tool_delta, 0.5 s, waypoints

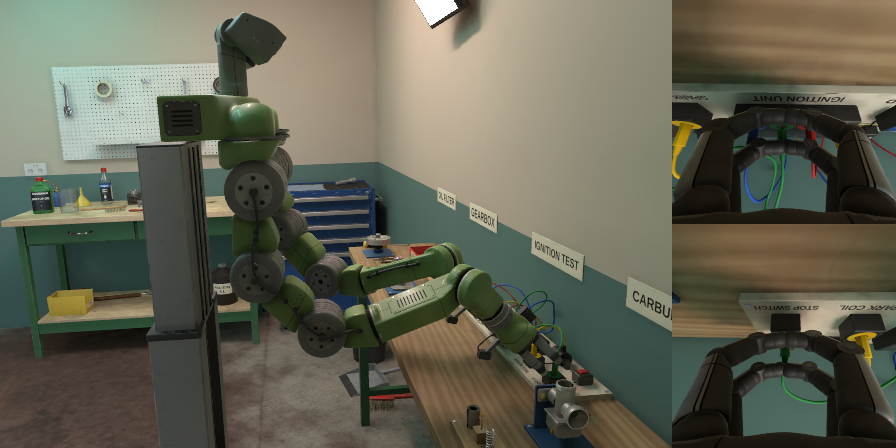R 430 529 1050, 69 72 2, -7 4 100, 0, tips 18 -3 130, 18 6 131, -18 5 128, -18 -6 130. L 405 544 1270, 64 77 5, -8 -1 100, 0, tips 18 5 129, 18 -5 129, -18 -5 127, -18 6 127. Base. Camera 585, -1 20 98, 100 3 0

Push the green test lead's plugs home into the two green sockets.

R500500502500500500500t500525477i500464463m500470471r500531466 L486499495500500499500t500476478i500534466m500530471r500470472 B500500500
